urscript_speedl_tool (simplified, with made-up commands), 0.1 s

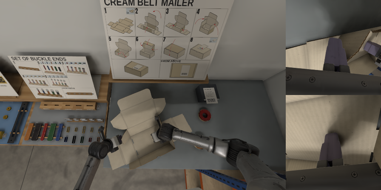R 87 871 48, -22 97 -8, 89 23 39, 0. L -139 833 33, 46 82 33, 78 -56 29, 0. Base. Head -8 69. Camera 887, 0 93 36, 100 0 0

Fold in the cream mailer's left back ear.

right: speedl(in_tool([0.000, 0.000, 0.000, 0.00, 0.00, 0.00]), a=5)
right: rq_move(255)
left: speedl(in_tool([-0.044, 0.051, -0.010, 0.76, 0.21, 0.12]), a=5)
left: rq_move(255)
set_base([0.000, 0.000, 0.00])
set_head([0.00, 0.00])
